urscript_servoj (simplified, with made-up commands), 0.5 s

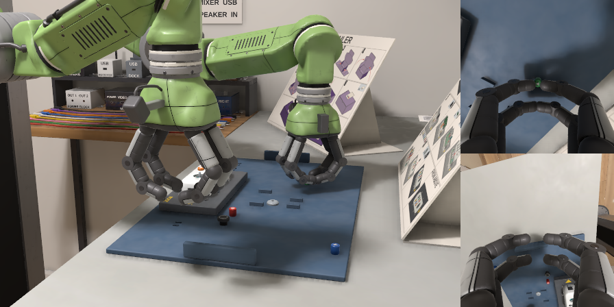R joints 16 -24 83 53 122 145 -64, 459 -306 110, 1 0 -100, -99 17 0, 17, tips 19 -17 131, 18 17 130, -18 17 130, -18 -17 130. L joints -14 12 41 47 137 124 3, 566 73 22, 0 0 -100, 85 53 0, 6, tips 19 11 131, 18 -11 131, -18 -6 129, -18 6 129. Torso joints 706. Base. Camera 692 -898 331, -27 93 -25, 96 28 -1
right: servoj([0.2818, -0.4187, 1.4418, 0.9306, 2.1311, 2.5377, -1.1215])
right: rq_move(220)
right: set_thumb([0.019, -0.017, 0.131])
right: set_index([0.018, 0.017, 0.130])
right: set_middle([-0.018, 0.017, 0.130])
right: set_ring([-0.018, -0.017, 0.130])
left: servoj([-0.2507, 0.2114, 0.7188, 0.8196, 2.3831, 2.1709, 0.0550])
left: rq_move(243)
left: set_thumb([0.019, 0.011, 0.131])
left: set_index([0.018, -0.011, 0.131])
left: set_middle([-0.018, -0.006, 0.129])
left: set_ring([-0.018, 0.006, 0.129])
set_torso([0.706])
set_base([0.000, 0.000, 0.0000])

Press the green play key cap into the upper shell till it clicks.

right: set_thumb([0.019, -0.017, 0.130])
right: set_middle([-0.018, 0.017, 0.131])
left: servoj([-0.3553, -0.0807, 1.0085, 0.9605, 2.2211, 2.4167, -0.1533])
left: rq_move(255)
left: set_thumb([0.019, 0.003, 0.126])
left: set_index([0.018, 0.002, 0.124])
left: set_middle([-0.018, 0.003, 0.124])
left: set_ring([-0.018, -0.002, 0.124])
set_base([0.000, 0.000, -0.0002])
